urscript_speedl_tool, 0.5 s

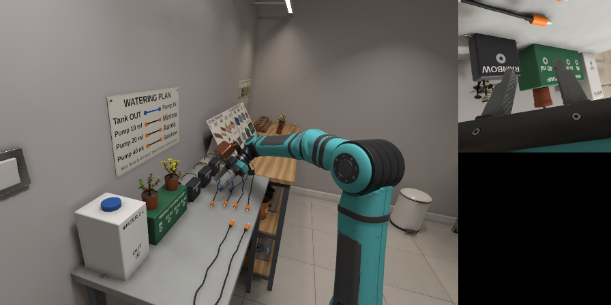R -8 472 892, -66 61 -43, 55 1 -84, 48. Camera 1420, 2 35 94, 100 -6 0

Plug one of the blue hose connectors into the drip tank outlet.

speedl(in_tool([0.127, -0.061, -0.098, -0.40, 0.03, -0.30]), a=5)
rq_move(144)
